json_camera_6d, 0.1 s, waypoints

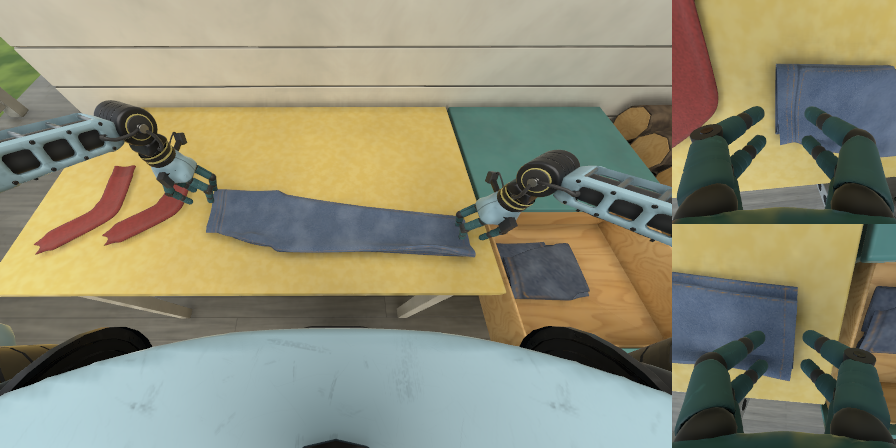R 346 14 615, -10 46 88, 99 4 9, 38, tips 18 -27 131, 19 27 131, -19 27 131, -19 -27 131. L -351 -78 624, 10 46 88, 100 -5 -9, 41, tips 19 29 131, 19 -28 131, -19 -28 131, -19 29 131. Base. Head 0 62. Camera 1402, 0 -47 -88
{"right": {"position": [0.346, 0.014, 0.615], "rotation": [-0.002, -0.885, 0.466, 0.995, 0.045, 0.090], "gripper": 0.038, "thumb": [0.018, -0.027, 0.131], "index": [0.019, 0.027, 0.131], "middle": [-0.019, 0.027, 0.131], "ring": [-0.019, -0.027, 0.131]}, "left": {"position": [-0.351, -0.078, 0.624], "rotation": [-0.002, -0.888, 0.461, 0.995, -0.047, -0.087], "gripper": 0.041, "thumb": [0.019, 0.029, 0.131], "index": [0.019, -0.028, 0.131], "middle": [-0.019, -0.028, 0.131], "ring": [-0.019, 0.029, 0.131]}, "base": [0.000, 0.000, 0.000], "head": [-0.001, 1.082]}

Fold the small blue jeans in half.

{"right": {"position": [0.346, 0.016, 0.621], "rotation": [0.001, -0.885, 0.465, 0.995, 0.048, 0.090], "gripper": 0.038, "thumb": [0.018, -0.027, 0.131], "index": [0.019, 0.027, 0.132], "middle": [-0.019, 0.027, 0.131], "ring": [-0.019, -0.028, 0.132]}, "left": {"position": [-0.351, -0.079, 0.625], "rotation": [-0.003, -0.888, 0.461, 0.995, -0.048, -0.086], "gripper": 0.040, "thumb": [0.019, 0.029, 0.131], "index": [0.019, -0.028, 0.131], "middle": [-0.019, -0.029, 0.131], "ring": [-0.019, 0.029, 0.131]}, "base": [-0.001, 0.000, 0.000], "head": [-0.013, 1.077]}
